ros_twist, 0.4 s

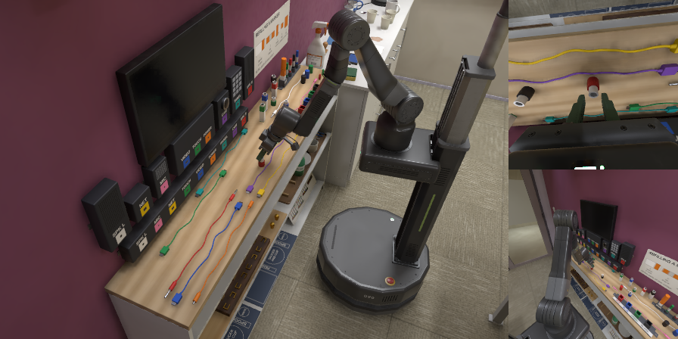R 552 219 54, 41 -8 -91, 17 99 -1, 30. Base. Camera 250 1438 1113, 19 -71 -67, -96 -26 0

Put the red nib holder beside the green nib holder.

twist: {linear: {x: 0.000, y: 0.001, z: -0.014}, angular: {x: 0.00, y: 0.00, z: 0.00}}
gripper: {position: 0.030}
cmd_vel: {linear: {x: 0.000, y: 0.000}, angular: {z: 0.000}}
